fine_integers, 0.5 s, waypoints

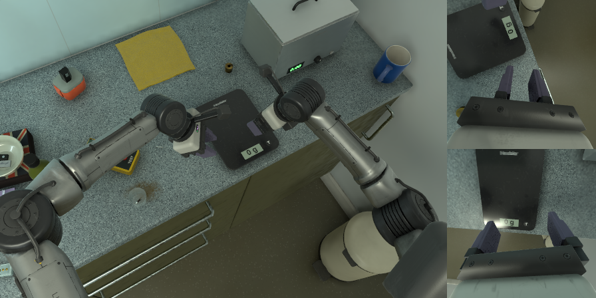R 675 -6 1029, 27 25 -93, 68 -73 0, 88. L 589 147 1032, -2 -56 -83, -100 3 0, 30. Base. Camera 196 178 1870, 42 -8 -91, -1 -100 8
67461,-572,102880,-27527,-10798,-5320,8833,58941,14735,103164,18512,-19061,5647,3048,0,0,0

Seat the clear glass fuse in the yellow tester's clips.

67450,-633,102915,-27542,-10797,-5319,8833,64350,26813,95150,18838,-20036,4685,3048,0,0,0
